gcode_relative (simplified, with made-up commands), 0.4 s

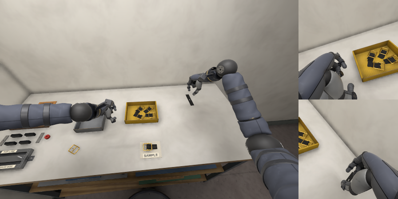R 629 -245 171, -4 5 -100, 89 45 -1, 12, tips 15 27 124, 16 66 125, 6 44 74, -10 40 66, -22 39 60. L 511 182 104, 6 -38 -92, -99 -17 0, 28, tips 16 -17 107, 16 -76 108, 6 -44 74, -10 -40 66, -21 -39 59. Base. Head 0 46. Camera 131 0 620, 69 0 -72, 0 -100 0

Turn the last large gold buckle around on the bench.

T1 G91 G1 X37.4 Y-19.4 Z-30.8 A1.1 B0.7 C-6.3 S12.9
T2 G91 G1 X-52.5 Y77.2 Z-11.4 A-0.8 B-0.1 C-12.2 S27.9
